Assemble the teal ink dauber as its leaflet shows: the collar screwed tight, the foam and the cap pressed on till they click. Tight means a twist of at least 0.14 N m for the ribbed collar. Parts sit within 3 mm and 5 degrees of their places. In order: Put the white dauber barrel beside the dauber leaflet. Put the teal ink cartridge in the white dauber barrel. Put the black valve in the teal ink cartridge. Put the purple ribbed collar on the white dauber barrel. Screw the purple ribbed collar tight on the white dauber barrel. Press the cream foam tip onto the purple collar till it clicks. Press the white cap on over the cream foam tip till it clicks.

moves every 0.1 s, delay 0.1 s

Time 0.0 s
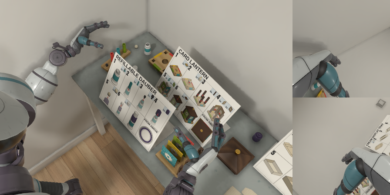C558 R543711342488493599598483511119t521487652i530630654m506630655e454786223 L443730480598483490491507401119t521513652i530370654m506370654e328786372

hold
R500494500e507493497 L500495500
R500483500501500499500e518479493 L500486500501500499500e495488501
R500473499e523466490 L500476500e492479501
R500473499501500500500e520462489 L500474500501500500500e492476501
R499477499e515463489 L500476500e493477500
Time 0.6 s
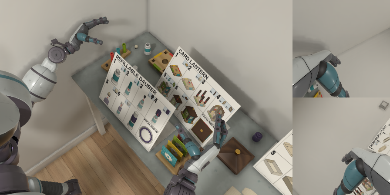C558 R543701342488493599598481511119t521487652i530630654m506630655e458778217 L443722480598481490491508401119t521513652i530370654m506370654e327781373

R500487500499500500500e511466487 L500485500e493479498
R500498501498500500500e509473487 L500495500498500501500e493483496
R500508501498500501500e506487490 L500504500e493491495
L500506499
hold
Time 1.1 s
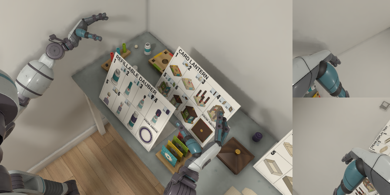C558 R543699342488493599598483511119t521487652i530630654m506630655e459763209 L443719480598483490491507401119t521513652i530370654m506370654e323772374

hold
hold
Lm500501500
Li498500500m500515501
Li495500500m500553484
Li493500499m502569455
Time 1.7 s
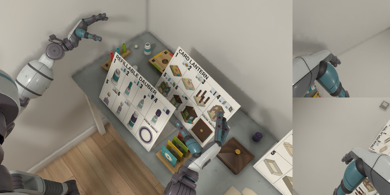C558 R543698342488493599598483511119t521487652i530630654m506630655e459763209 L443718480598483490491507401119t521514652i529370654m506374655e323772375

Li494500499m503552446
Lm502521462
hold
Lm500501493
Lm500500494
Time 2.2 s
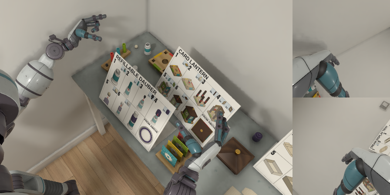C558 R543698342488493599598483511119t521487652i530630654m506630655e459763209 L443718480598482490491507401085t521514652i522371653m508446598e323772375

hold
hold
hold
hold
L506497500498500502500t500498501i500509502
L513494499496499504500t500494501i500513502
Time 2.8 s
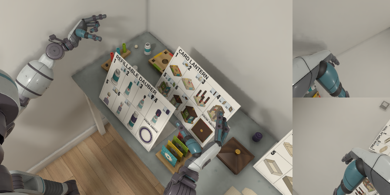C558 R543698342488493599598483511119t521487652i530630654m506630655e459763209 L443718480598482490491507401085t521514652i522371653m508446593e323772375

L518491498496498506500t500491501i500514501
L521491499495498507500t500489501i500511500
L522496506493498508500t500489501i500510500
L521503515492497509500i500510500
L517511523492497510500t500496498i500511500
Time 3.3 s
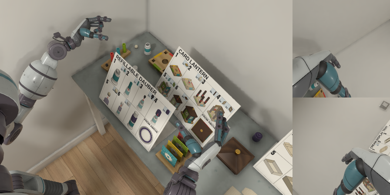C558 R543698342488493599598483511119t521487652i530630654m506630655e459763209 L451715475600496493493505400062t522500655i522390654m508446593e334776373

L513516528491497511500t500494499i500511500
L509519532490497513500t500491500i500505500
L507521534489497514500t500490500i500505500
L506523534489496513500t500489500i500504500
L506522534489496513500t500489500
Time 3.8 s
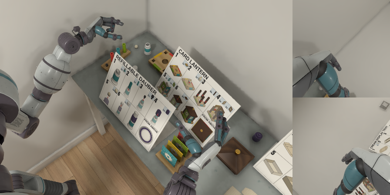C558 R543698342488493599598483511119t521487652i530630654m506630655e459763209 L467727486596526499498502400042t522488653i522404654m508446593e353776386

L505520531490496512500t500498500i500504500
L504517527491496511500t501489499i502514498m500500498
L504515522492497509500t500499500i499500500m500500501
L503511518494498508500i499497500m500500501
L503509514496498506500t500501500i499493501
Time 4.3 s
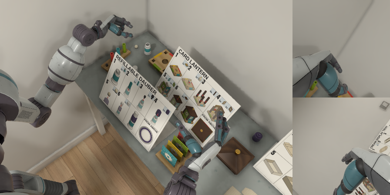C558 R543698342488493599598483511119t521487652i530630654m506630655e459763209 L476737496588548503504499400026t522477653i523414654m508446592e363774396

L502506510497499504500t500499500
L501503505
hold
R500500500
hold
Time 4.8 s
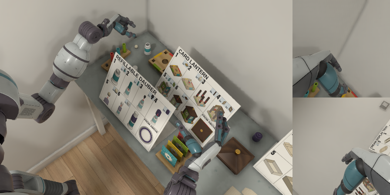C558 R543698342488493599598483511119t521487652i530630654m506630655e459763209 L479740499584555504505500400031t522478653i522407655m508446593e366772400

hold
L502500500 B500500501
L503500501 B500499502
L504500502 B501498504
L506500502500501500500 B501497505
L508500502 B501497507
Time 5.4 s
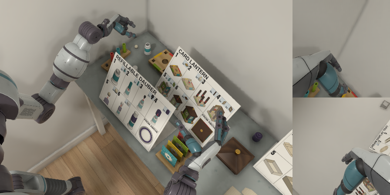C558 R543698343487493599598483512119t521487652i530630654m506630655e461763209 L479740499584554505506500400031t522477653i522407655m508446593e367772399

L509500503500502500500 B501497508
L511500504500502500500 B502496509
L512500504500502500500 B502495511
L514500504500503500500 B502494513
L516500504500503500500 B502494514
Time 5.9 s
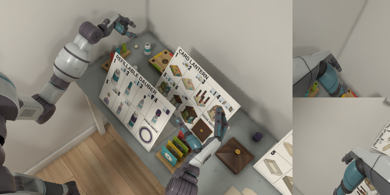C558 R543698347484493598597483515119t521487652i530630654m506630655e466763210 L480741499584555505506499400031t522477653i522407655m508446593e368771398

L516499504500503500500 B503493514
L517500505500503500500 B503493516
L519500506500504500500 B503492517
L521501505500504500500 B503492518
L521499505500504500500 B503491519
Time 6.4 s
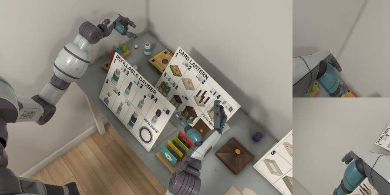C558 R542698354478493597596483521119t521487652i530630654m506630655e474763213 L480741499584555504505500400031t522477653i522407655m508446593e369770396

L523499504500504500500e504497509 B504491521
L524500504500504500500 B504491521
L524501505500504500500 B504490522
L525500505500505500500 B504490522
L526500503500505500500 B504490523
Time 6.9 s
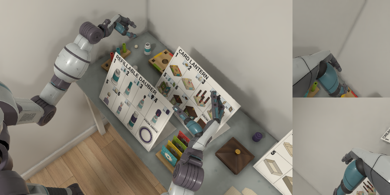C558 R541698361471493595595483528119t521487652i530630654m506630655e482763215 L480741499583555504506500400031t522477653i522407655m508446593e370769394

L527500503500505500500 B504489524
L527500503500505500500 B504489524
L528500502500505500500 B504489524
L528499502501505500500 B504489524
L527500502500505500500 B504489525
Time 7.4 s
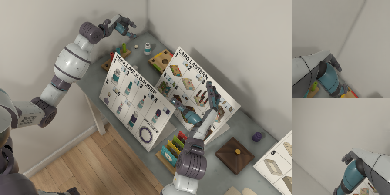C558 R539698371462493592592483536119t521487652i530630654m506630655e494763220 L481741498583555504505500400031t522477653i522407655m508446593e372767391

L528500501500505500500 B505489525
L528499500500504499500 B505489525
L528501500500504500500 B504489524
L527500500500505500500 B504489524
L527499498500505500500 B504489524
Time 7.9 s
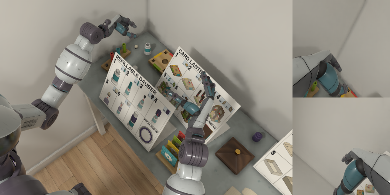C558 R536698382453493588588483545119t521487652i530630654m506630655e507763228 L481741498583555505506500400031t522477653i522407655m508446593e376765387

L526500498500505500500 B504490524
L526501498500505500500e506496507 B504490523
L525500498500504500500 B504490522
L524499498500504500500 B504490521
L523500497500504499500 B504491521
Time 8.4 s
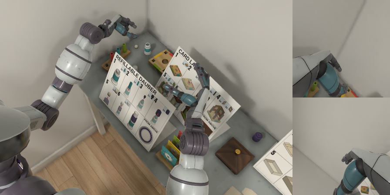C558 R533698390446493584584483552119t521487652i530630654m506630655e515763233 L481741498583555504505500400031t522477653i522407655m508446593e377764385

L522500497500504500500 B503491520
L521500497500504500500 B503492519
L519499497500504500500 B503492518
L518501496500504500500 B503492517
L517500496500503500500 B503493515
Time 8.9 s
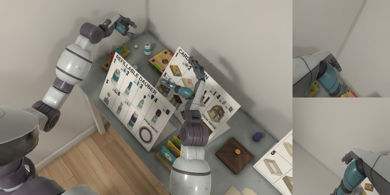C558 R528698397440493579579483559119t521487652i530630654m506630655e524763241 L481741498583555504505500400031t522477653i522407655m508446593e379762383

L516500496500502500500 B503494514
L514500497500502500500 B502494513
L513501498500503500500 B502494512
L511500497 B502495511
L509499497500502500500 B502496509
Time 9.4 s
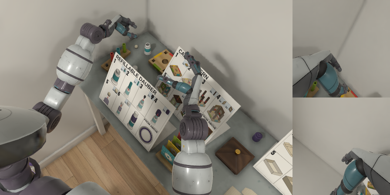C558 R526698402436493576576483563119t521487652i530630654m506630655e529763245 L482741498583555504505500400031t522477653i522407655m508446593e381761381

L508500498 B501497507
L506500499500501499500 B501498506
L505500499 B501498505
L503499499500501500500 B500498503
hold
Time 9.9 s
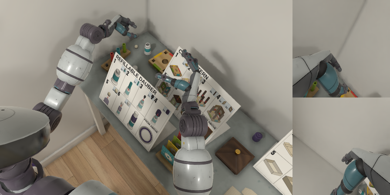C558 R524698404434493575575483564119t521487652i530630654m506630655e531763247 L481741498584555505506500400031t522477653i522407655m508446593e382761380

hold
hold
hold
hold
hold
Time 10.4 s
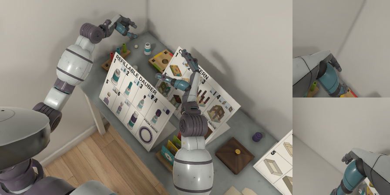C558 R524698404434493575574483564119t521487652i530630654m506630655e531763247 L481740498584555504505500400031t522477653i522407655m508446593e382761380

L501501501
L504508505
L507518510500501501500
L511528516500502501500
L514535520500503501500
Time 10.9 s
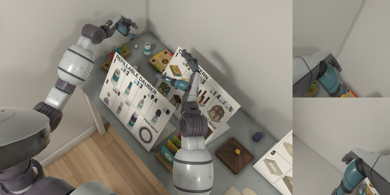C558 R524698404434493575575483564119t521487652i530630654m506630655e531763247 L484746500583556503504500400031t522477653i522407655m508446593e384759382

L517541523500503502500
L517542524500503502500
L516540522500502502500
L514536519501501501500
L511531515501501501500
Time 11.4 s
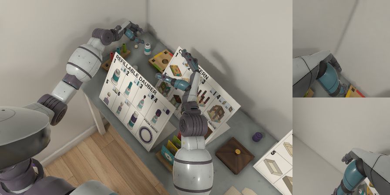C558 R524698404434493575575483564119t521487652i530630654m506630655e531763247 L492765511582558498498499400031t522477653i522407655m508446593e389754388

L507526511
L504519506
L501514502500499500500
L500507500
L500502500
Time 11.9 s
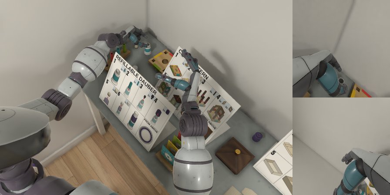C558 R524698404434493575575483564119t521487652i530630654m506630655e531763247 L496778516581558497497500400031t522477653i522407655m508446593e394750391

hold
hold
L504508501
L508515502
L507520502
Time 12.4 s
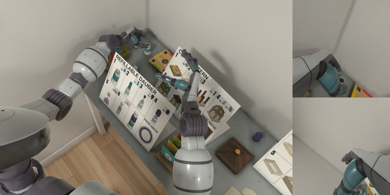C558 R524698404434493575574483564119t521487652i530630654m506630655e531763247 L497782516581558497497500400031t522477653i522407655m508446593e396750392

L503520501
L501516501
L500511500
L499505500
L499503500
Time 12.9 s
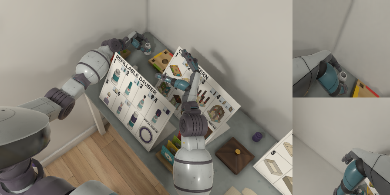C558 R524698404434493575574483564119t521487652i530630654m506630655e531763247 L498789516581558497497500400031t522477653i522407655m508446593e398749392

hold
Lt500498500i500502500
Lt499495500i500505500
hold
Lt500496500i501505500
Lt500496500i500505500
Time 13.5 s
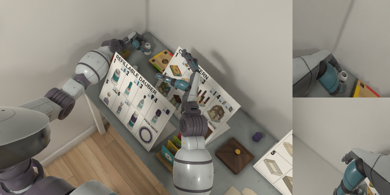C558 R524698404434493575574483564119t521487652i530630654m506630655e531763247 L498789517581558498497500400024t521473653i522412655m508446593e398749392

Li500505500
Lt500496500i500505500
Lt500496500i501505500
Lt500501500i500501500
Lt500496499i500505499m500500499
Lt501492498i501509498m500500496
